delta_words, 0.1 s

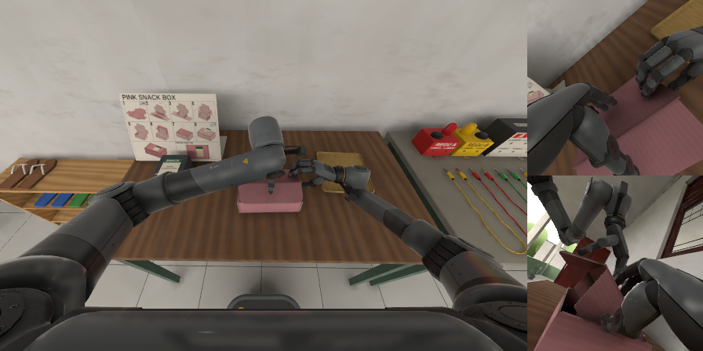R 124 533 402, -83 55 -3, -55 -82 17, 46, tips 19 21 123, 27 87 125, 6 81 124, -15 77 121. L 21 479 369, 1 96 -29, 2 -29 -96, 96, tips 17 13 122, 29 -104 124, 6 -106 125, -18 -106 121. Base. Head 0 52. Camera 1426, 0 78 62, 100 0 0

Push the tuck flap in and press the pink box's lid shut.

R left 3 down 8 tipaway 0 open 7t498490501i500495500m500500500r500500500 L down 8 away 1 tipaway 4 tipleft 1 close 13t500485502i499508501m500508500r500508500 B500500500
